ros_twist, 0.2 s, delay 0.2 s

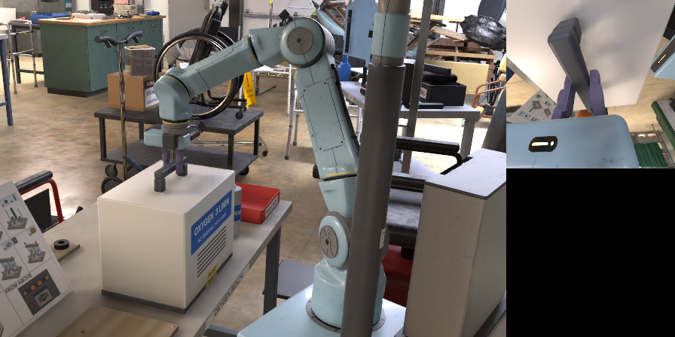R 524 51 294, -1 0 -100, -93 -36 1, 21. Base. Camera -419 925 735, 59 -74 -32, -77 -64 4

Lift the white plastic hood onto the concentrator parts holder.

twist: {linear: {x: 0.002, y: 0.001, z: 0.046}, angular: {x: 0.00, y: 0.00, z: 0.00}}
gripper: {position: 0.000}
cmd_vel: {linear: {x: 0.000, y: 0.000}, angular: {z: 0.00}}
